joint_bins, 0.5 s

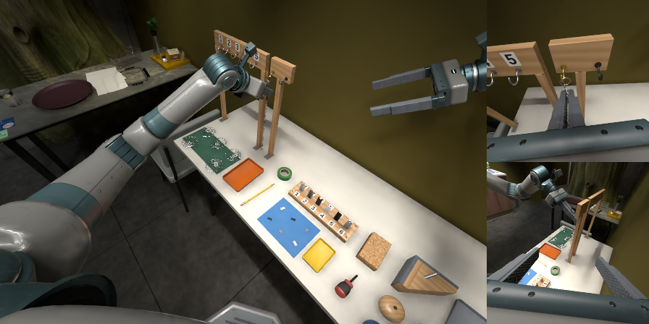R joints 59 36 -24 78 -79 90 -50, 722 -214 407, 15 85 -50, 99 -16 1, 128. L joints 56 28 -44 100 40 -68 -158, 805 99 330, 72 -39 -57, -47 -88 0, 5. Torso joints 813. Camera 132 18 735, 63 16 -76, 24 -97 0

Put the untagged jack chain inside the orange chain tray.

128 128 128 128 128 128 128 255 131 138 132 147 135 116 135 0 128
